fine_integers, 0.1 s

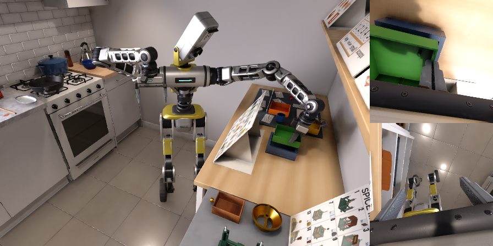R 364 -173 1185, 0 0 -100, 0 -100 0, 110. L 461 514 988, -11 -17 -98, 85 -53 0, 2. Base. Camera 1286 -83 1632, -84 6 -53, 7 100 0
36446,-17301,118483,-31408,-10,-13,11000,46110,51377,98815,26485,14766,-2696,240,0,0,0

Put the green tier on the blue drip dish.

36446,-17306,118470,-31405,-9,-13,11000,46378,50325,98414,26583,14687,-2875,0,0,-2,0
